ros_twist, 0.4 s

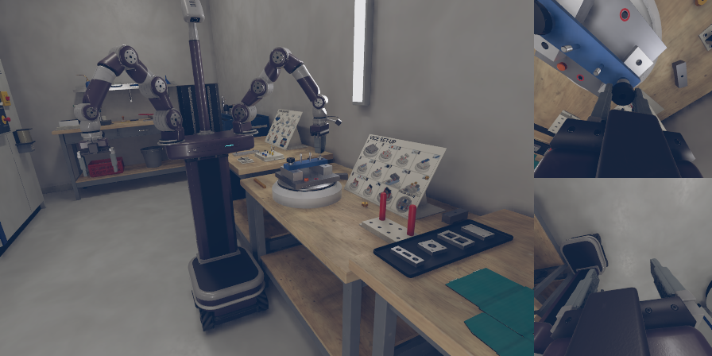R 269 -479 255, 0 0 -100, 0 -100 0, 94. L 332 472 218, 0 0 -100, -53 85 0, 38. Base. Camera 1553 -272 537, -89 34 -30, 37 93 -6

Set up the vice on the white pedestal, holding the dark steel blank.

right_twist: {linear: {x: 0.000, y: 0.000, z: 0.000}, angular: {x: 0.00, y: 0.00, z: 0.00}}
right_gripper: {position: 0.094}
left_twist: {linear: {x: 0.000, y: 0.002, z: -0.012}, angular: {x: 0.00, y: 0.00, z: 0.00}}
left_gripper: {position: 0.028}
cmd_vel: {linear: {x: 0.000, y: 0.000}, angular: {z: 0.000}}
